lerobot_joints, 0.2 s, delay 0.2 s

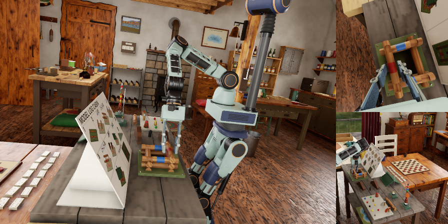R joints 0 64 61 103 -66 40 -1, 390 429 74, -1 32 -95, 100 0 -1, 38. Torso joints 411. Base. Camera 562 1354 457, -15 -96 -23, -98 12 14
{"j1.pos": -0.3, "j2.pos": 63.7, "j3.pos": 61.2, "j4.pos": 102.8, "j5.pos": -65.9, "j6.pos": 39.7, "j7.pos": -1.0, "grip.pos": 28, "t1.pos": 410.5, "forward.pos": 0.0, "left.pos": 0.0, "turn_left.pos": 0.0}

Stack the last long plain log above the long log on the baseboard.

{"j1.pos": 5.1, "j2.pos": 56.4, "j3.pos": 66.7, "j4.pos": 106.3, "j5.pos": -61.2, "j6.pos": 43.3, "j7.pos": 3.4, "grip.pos": 26, "t1.pos": 410.5, "forward.pos": 0.1, "left.pos": 0.2, "turn_left.pos": 0.0}
